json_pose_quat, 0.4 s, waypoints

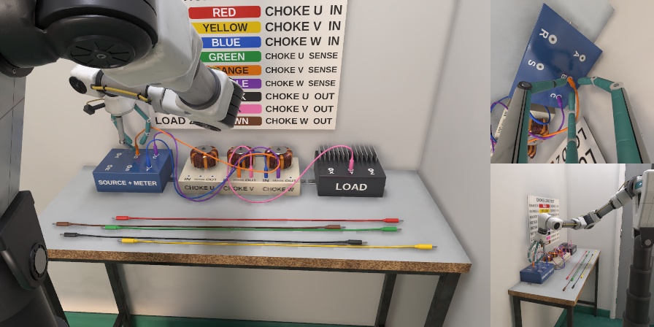R 679 -82 111, 33 -5 -94, 92 -19 33, 27, tips 0 -20 200, 18 10 199, -17 9 199. Base. Camera -383 -293 616, 86 -10 -50, -14 -99 -3
{"arm": {"position": [0.679, -0.082, 0.111], "rotation": [0.124, 0.764, 0.623, 0.114], "gripper": 0.027, "thumb": [0.000, -0.020, 0.200], "index": [0.018, 0.010, 0.199], "middle": [-0.017, 0.009, 0.199]}, "base": [0.000, 0.000, 0.000]}

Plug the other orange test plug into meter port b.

{"arm": {"position": [0.633, -0.110, 0.162], "rotation": [0.098, 0.710, 0.690, 0.102], "gripper": 0.026, "thumb": [0.000, -0.019, 0.200], "index": [0.016, 0.010, 0.199], "middle": [-0.017, 0.010, 0.200]}}
